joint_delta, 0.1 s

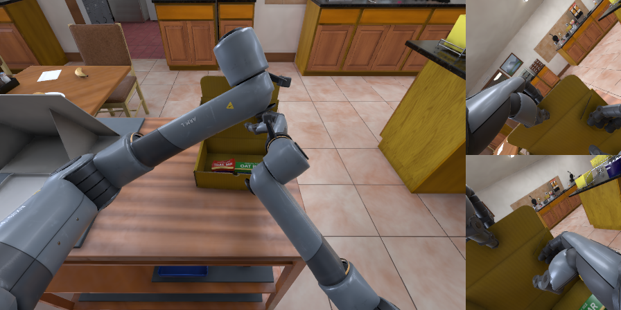R joints 14 12 -30 113 -24 -58 118, 637 -65 1032, 70 62 -35, 67 -75 -1, 33, tips 17 21 123, 25 68 124, 6 72 125, -15 73 121. L joints 64 23 -47 99 11 -88 52, 665 -26 1135, 43 10 -90, -90 16 -41, 0, tips 16 -42 123, 24 -55 124, 6 -55 124, -13 -55 120. Torso joints 641. Base. Head 0 45. Camera 131 0 1399, 71 0 -71, 0 -100 0

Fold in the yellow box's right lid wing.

R494505501510507502494501t500500500i501503500m500500500r500500500 L499499499500499500502501t507469484i499518491m500511494r500504498 B500500500
